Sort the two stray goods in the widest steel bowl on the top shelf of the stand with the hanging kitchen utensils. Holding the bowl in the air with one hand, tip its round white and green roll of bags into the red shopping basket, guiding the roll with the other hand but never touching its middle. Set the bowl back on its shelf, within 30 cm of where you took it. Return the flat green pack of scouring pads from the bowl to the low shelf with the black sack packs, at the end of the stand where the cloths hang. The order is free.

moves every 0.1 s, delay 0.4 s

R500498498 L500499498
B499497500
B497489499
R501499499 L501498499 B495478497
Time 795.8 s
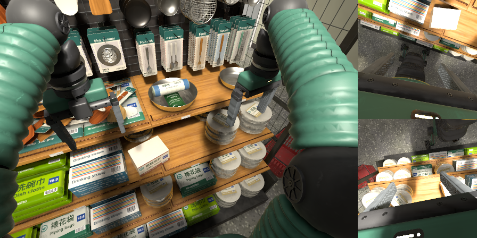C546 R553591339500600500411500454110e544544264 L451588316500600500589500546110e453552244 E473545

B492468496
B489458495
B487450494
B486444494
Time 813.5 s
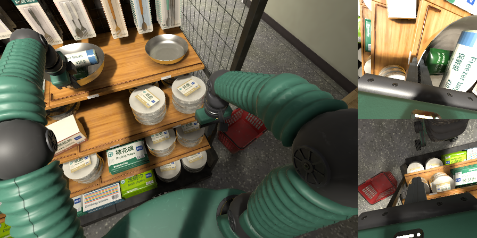C558 R531649325500600500406500465000e545538260 L400628368487592536469461587003e440561271 E480557

L507494454501509501500
L509495449501511501500
L510497447501513501500
L510500449500514500500
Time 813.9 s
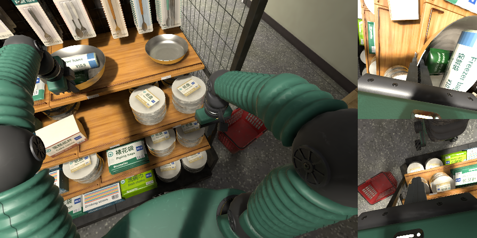C558 R531649325500600500406500465000e545538260 L401628361489592538475460588003e441556265 E480557

L511502453500515500500
L511504457500516500500
L512505460501517501500
L512506462501517501500
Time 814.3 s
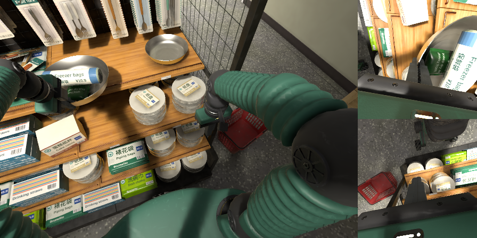C558 R531648325500600500406500465000e545538260 L405627340495592540492460591003e443545248 E480557

L512506463501518500500
L512507464501518500500
L512507465501517500500
L512507466500517500500
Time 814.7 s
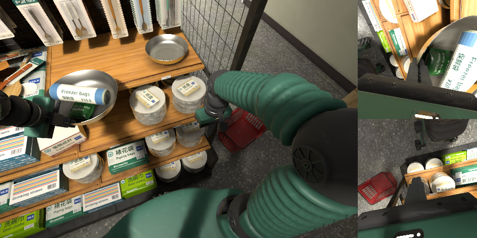C558 R531649325500600500406500465000e545538261 L410630322504592539515461591003e446540235 E480557

L512507465501518499500
L512507465501518499500
L512507465501517500500
L512506466501517500500
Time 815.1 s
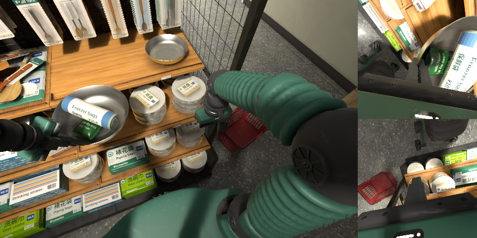C558 R531648325500600500406500465000e545538261 L415635306514592535542462582003e449539225 E480557

L511506469501516499500
L508504475500512499500
L506502483500507499500
L504499491501504498500
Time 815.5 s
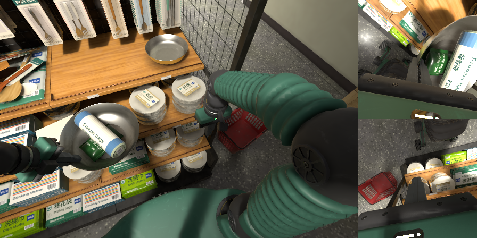C558 R531649326500600500406500465000e545538261 L419639293522593531561463570003e450538221 E480557

hold
hold
hold
L501497499501500498500
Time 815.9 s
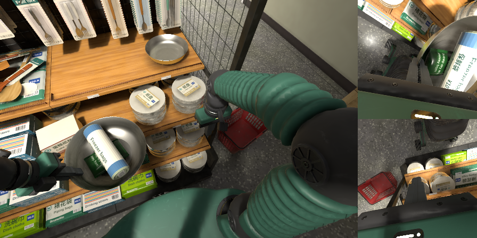C558 R531649326500600500406500465000e545538261 L422642284526593526572463559003e452538218 E480557

hold
hold
L501497500501500498500 B499498500
B498492501
B496483503
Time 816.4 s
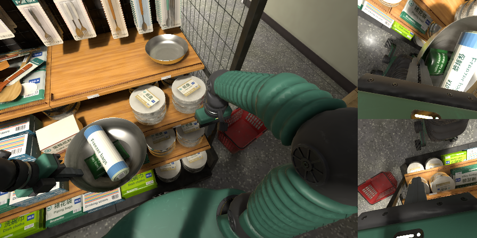C558 R531649326500600500406500465000e545538261 L422642283527593526572463559003e452538218 E480557

B493474504
L506495500 B491466504
B489459505
L504496500502500498500 B488453507
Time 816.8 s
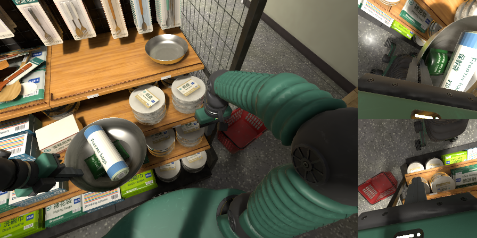C558 R532648326501600500406501465000e548538262 L423642284528593525571462559003e455538219 E480557

B486447508
B485443508
B484439509
L502496499501500499500 B483436509
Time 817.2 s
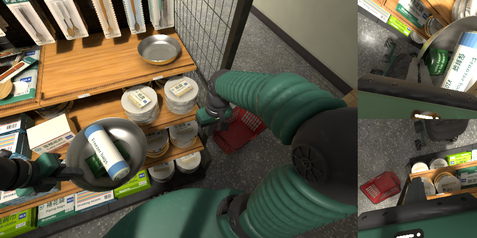C558 R532648326501600500406501465000e547539262 L423642284527593525571463559003e453538219 E480557

B483434509
B483434509
B483435509
B483437509
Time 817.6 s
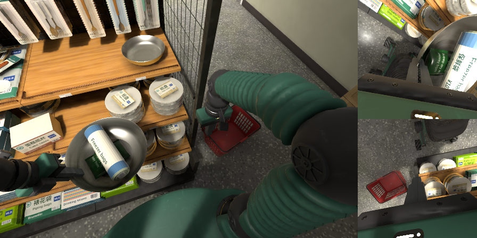C558 R532648326501600500406500465000e550539262 L423642284528592526571462559003e456538219 E480557

B484441509
B486445508
B487450507
B489456506
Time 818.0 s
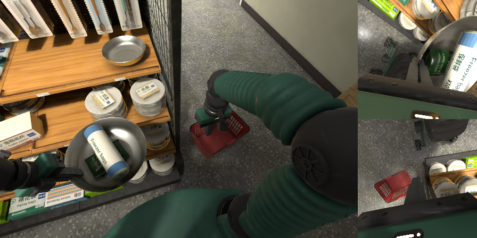C558 R531649326500600500406500465000e545538261 L422642283528593526571462559003e451538219 E480557

B490464505
B492471504
L497498498 B494479503
B497488502
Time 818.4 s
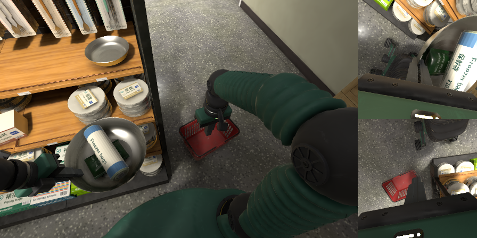C558 R530649326500600500406500465000e546538261 L422641283527593526571463559003e452538219 E480557

B499496501
B501496501
B501491504
B501483507
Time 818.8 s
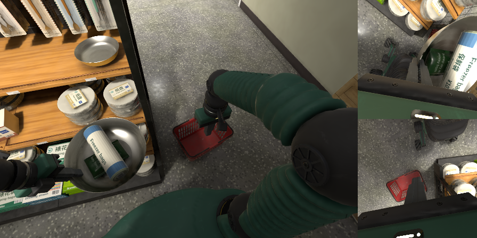C558 R530649325500600500406500465000e543538261 L421641283527593526571463559003e449538219 E480557

B501476509
B501471511
B502466514
B503461516
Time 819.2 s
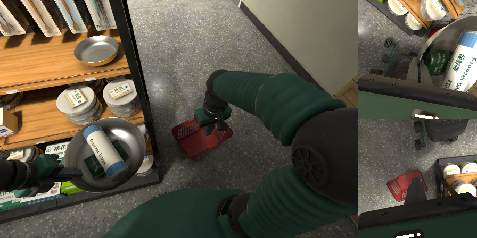C558 R531648326501600500406501465000e546538261 L422642284528592526571462559003e453538220 E480557

B503456518
B503451520
B503446522
B504442524
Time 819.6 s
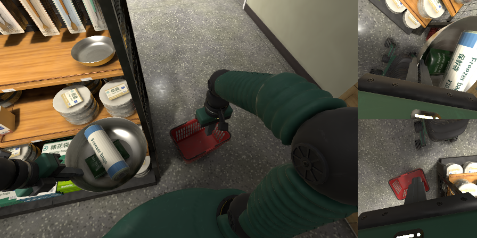C558 R532648326501600500406500465000e548539263 L423642284528593526571462559003e455538220 E480557

B504439525
B504436526
B505434527
B505431528
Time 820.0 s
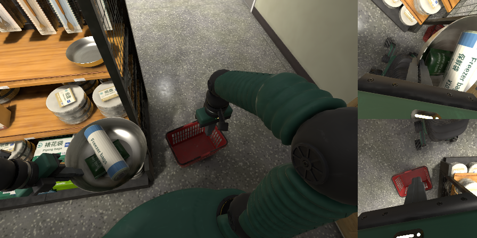C558 R532648326501600500406501465000e546539262 L423642284528592526571462559003e453538219 E480557

B505430529
B505429529
B505428529
B505428529
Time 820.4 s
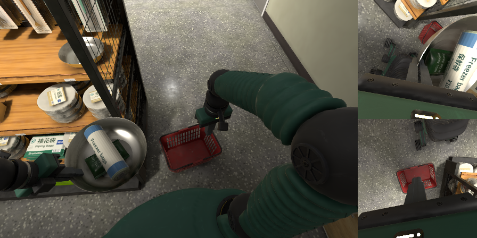C558 R531648326501600500406500465000e549539264 L423642284528593526571462559003e456538220 E480557

B505430529
B505431529
B505432528
B505435527
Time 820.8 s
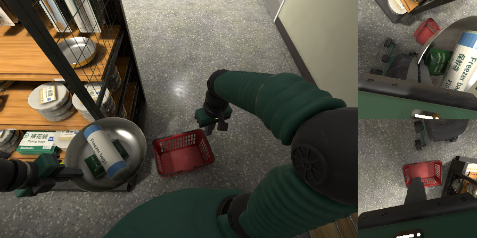C558 R531648326501600500406500465000e545539261 L422642284528593526571462559003e452538219 E480557

B504438525
B504441524
L500497499501500498500 B504444523
L500497499 B504449521
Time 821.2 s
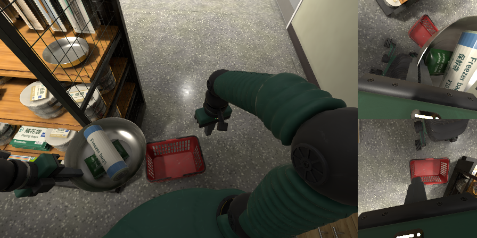C558 R531648326501600500406500465000e545538261 L422642284528593526571462559003e451538219 E480557

B503453519
B502458517
B502464515
B502470512
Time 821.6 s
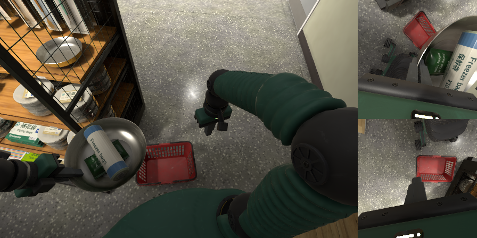C558 R531649326500600500406500465000e546538262 L422641284528593525571462559003e453538220 E480557

B501475510
B501481508
B501487505
B500493503
